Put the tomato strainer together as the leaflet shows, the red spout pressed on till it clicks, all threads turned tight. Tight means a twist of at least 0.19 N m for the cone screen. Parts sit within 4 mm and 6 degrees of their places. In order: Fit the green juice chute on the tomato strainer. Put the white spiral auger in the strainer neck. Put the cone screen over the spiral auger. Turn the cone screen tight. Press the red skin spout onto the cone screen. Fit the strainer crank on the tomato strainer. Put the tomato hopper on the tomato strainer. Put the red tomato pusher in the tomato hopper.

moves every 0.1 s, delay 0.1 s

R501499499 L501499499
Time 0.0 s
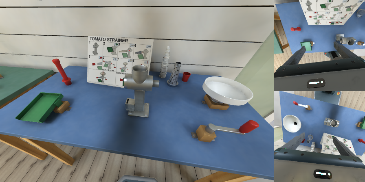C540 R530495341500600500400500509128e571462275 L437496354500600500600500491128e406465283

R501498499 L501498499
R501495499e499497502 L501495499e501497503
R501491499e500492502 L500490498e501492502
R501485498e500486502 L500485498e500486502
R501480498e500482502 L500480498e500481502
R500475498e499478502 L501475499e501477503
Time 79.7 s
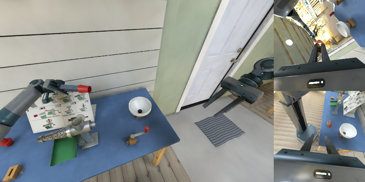C540 R584595321433571476466500594050e659541258 L421589358600501491504587550014e349600280

L500499498
hold
R500499499
hold
B500501502
B497504511
B493508526
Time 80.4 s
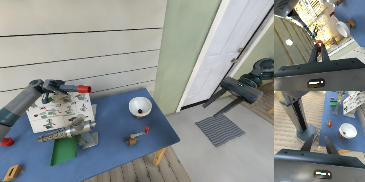C540 R584596321433570476466500594050e659541257 L420589358600501491504587550014e349600280

B489513542
B486517554
B483520563
B482521568
B482520568
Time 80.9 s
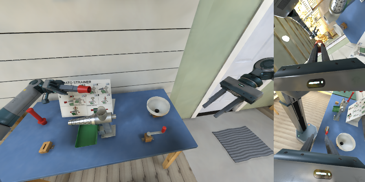C540 R584595321433571476466500594050e661541254 L420589358600501491504587550014e352600284

B483518563
B486516554
B490513541
B494508526
B497503511
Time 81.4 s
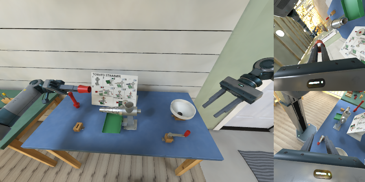C540 R584595321434571476466500594050e661541257 L421590358600500492504587550014e351600281

hold
hold
hold
hold
hold
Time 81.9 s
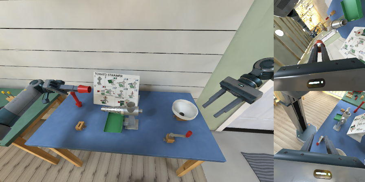C540 R584596321433571476466500594050e659541258 L420589358600501491504587550014e349600279

hold
hold
R500500499501499500500 L501502498499500500500
R496505499506494498500 L503516496495500500500
R491512499512486497500 L505533493487500501500
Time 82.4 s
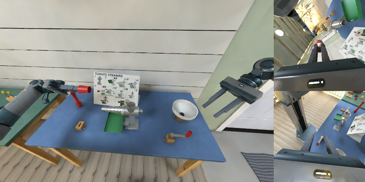C540 R584596321434571476465500594050e659541258 L420590358600501491504587549014e349600279

R486520498520476494500 L504546493473500502500
R482527499525468492500 L502552494459500503500
R480531499527463491500e489493526 L500554496449500504500
R478532500527460491500e486493531 L500555497445500505500
R479531499525458491500e483492534 L498559501449500505500
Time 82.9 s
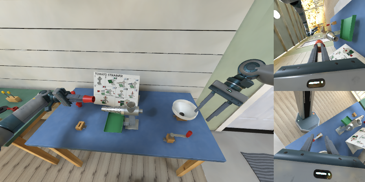C540 R577606321451584476431479570050e657540264 L422610356600500491500600502014e349603277

R479531499522456490500e481494538 L498561504456500505500
R479531499520455489500e477494542 L507550504468499503500
R479531500517454489500e473492545 L517535502480500502500
R479530500514454489500 L517518500
R480529500512453489500 L511507499
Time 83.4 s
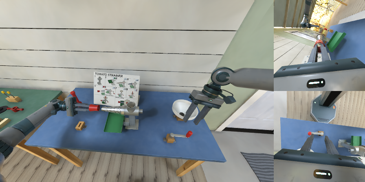C540 R569619321479596481402480506050e649537280 L424631357600500491496587452014e354608280

R480529499509453488500
R480529499507452487500e452498554 L502499499500499501500
R479529500504452486500e447498555 L501499499
R479529500501452486500
R479528500498453486500 L500499499
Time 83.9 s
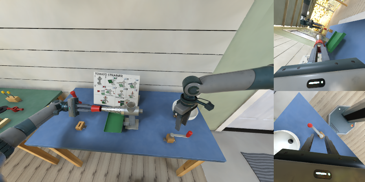C540 R560632322509599487420500440050e631535302 L426632357600501492495587450014e355609281

R480528500495453485500
R480527500493454485500
R481525500491457485500e427513540
R485520500492466487500
R489514499494475490500
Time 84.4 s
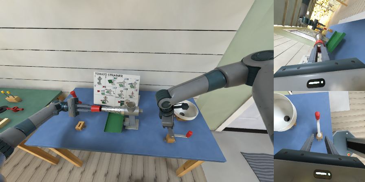C540 R552644322537593493475503403050e604540322 L426632357600501492495587450014e355609280

R494508499496486495500
hold
hold
hold
R501499499501500500500
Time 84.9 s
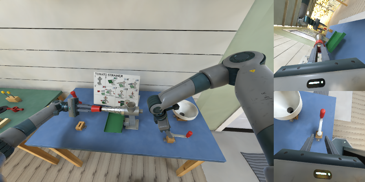C540 R549647322544590496492499400050e592542327 L426632357600501492495587450014e355609280

hold
hold
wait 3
L501498500
R502500499
hold
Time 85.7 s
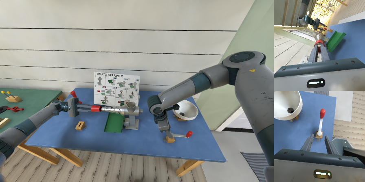C540 R549647322544590496492500400050e592542327 L426632357600501492495587450014e355609281

hold
R501499499
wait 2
R507513498499500500500 L506498497
R513526497 L510498495
R517535497 L513498495500501500500
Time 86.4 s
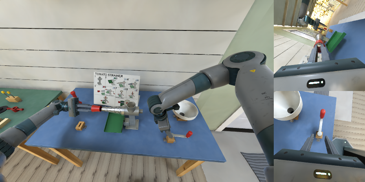C540 R550648322544590496492500400050e593543327 L427632358600501492495587450014e355609281

R516533498 L514498496
R513524498 L515499497
R508515498500500500460 L514499498
L514499497
L512498497
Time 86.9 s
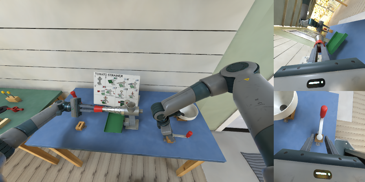C540 R556660321544589495492499400042e596551326 L432632356600501491495587450014e355610280

L510498497
L511498497
L513498497
R501501499 L515498497
hold
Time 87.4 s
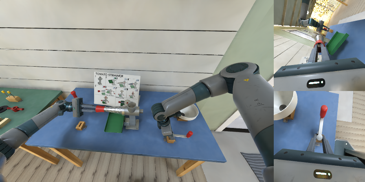C540 R557660322545589495492499400025e597552326 L435632356600501492495587450014e356610280

L513498496
L509498497
L505498497
L500498497
L497498498
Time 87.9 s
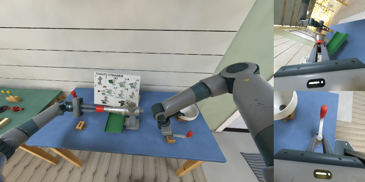C540 R557660322545589495492499400025e597552326 L435632357600501492495587450014e356610280

L497498498
hold
hold
hold
R503488498 L498498498500500499493
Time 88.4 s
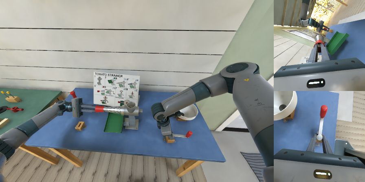C540 R556660322544590495492499400025e596552327 L433632356600501492495587450014e355610280

R504474498 L498498498500500500493
R505461499e508469494 L498499498500501500495
R504457499500500500500e507466493 L498498498
R503459500500500501500 L490498500
R500463502500500504500 L479498501
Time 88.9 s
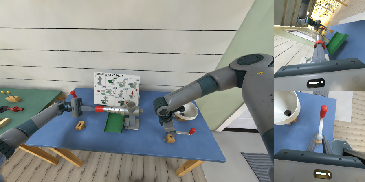C540 R557648322544590495492499400025e599544325 L432631356600501491495586450000e355610280

R494474507500501513500 L471498502501500501500
R487485513500502523500 L471498501501500504500
R483493518500503530500 L479498500502500512500
R481496520501503534500 L487497502503500522540
R479497521501503535500e557522463 L482494510505500530540
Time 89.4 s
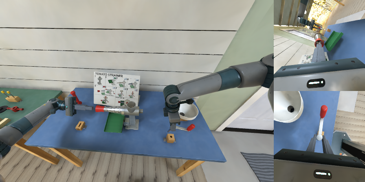C540 R552640326519598494490496401025e614538316 L422631357599508491488586451000e354606280

R478496521501504536500e552527462 L470491519506501534540
R477495522500504536500e547532463 L455488529506501536521
R477494522500504537500e540536465 L447486535505501537500
R478493523500503537500 L443485539505501537500
R480492523501504536500 L443486540505501537500
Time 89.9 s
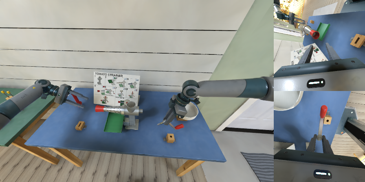C540 R542638335467594494489490401025e635549301 L406628368583555492447574458057e348590286

R481491522500504536500 L444489540505501537500
R481491522500504536500 L445491540505502537500
R480490522500504536500 L447494540505502538500
R480490521500504534500 L448496540504502538500
R475492517500503527500e494545496 L450498539504502537500
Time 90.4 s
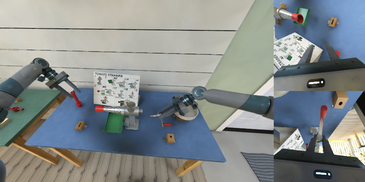C540 R533635345425566496491484402025e643568290 L383624385544589496416540464057e354577302

R472495512500502518500e488529507 L453498537504503535500
R476497506e489516509 L462498530503503529500
L472498521502502522500
L484498511501501514500
L494498504501501507500
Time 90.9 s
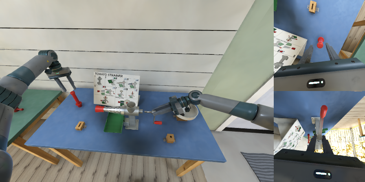C540 R525634349413550498492483402025e641580289 L366624398504600499405504468057e364569313

hold
hold
hold
hold
hold
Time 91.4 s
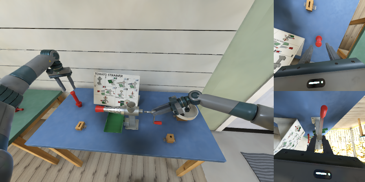C540 R525634349413549498492483402025e641581290 L365624399500600499405500468057e365568315

R500498499 L501500498
L501500498
hold
R500499499
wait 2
R496498499501501500500
R492497500
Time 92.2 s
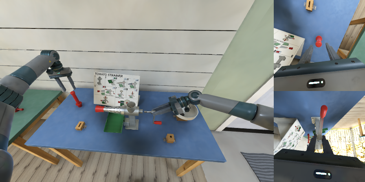C540 R524633349413549498492483402025e641581290 L365624399501600499405500469057e364568315

R488497500501502500500
R486497500
R484498500
R483498500
R481499500
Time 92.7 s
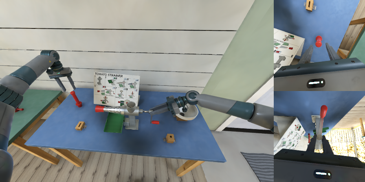C540 R519633349413550500490484402025e639580292 L365624399501600499405500469057e364568315

R480499501
R481499500e488499514
R484499501501500500500e490498512
R489499500505500500500
R494499500509500500500
